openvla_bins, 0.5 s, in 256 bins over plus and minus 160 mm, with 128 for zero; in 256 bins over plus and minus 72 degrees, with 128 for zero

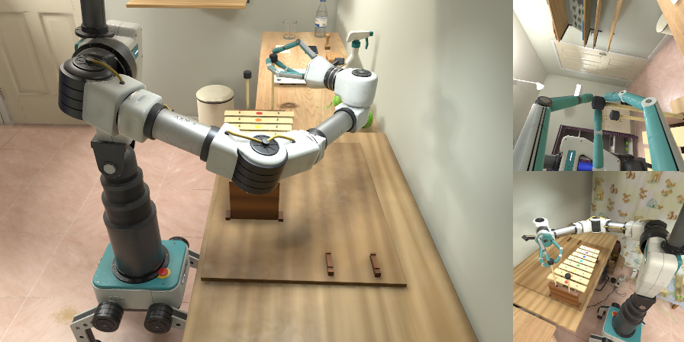R 50 -322 1161, -69 -41 60, -24 91 35, 21, tips 0 -17 199, 15 9 199, -15 8 199. Base. Camera 699, 0 -82 -57

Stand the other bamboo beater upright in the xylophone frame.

127 130 130 128 128 128 9 128 128 128 128 128 128 128 128 128 128 128 128
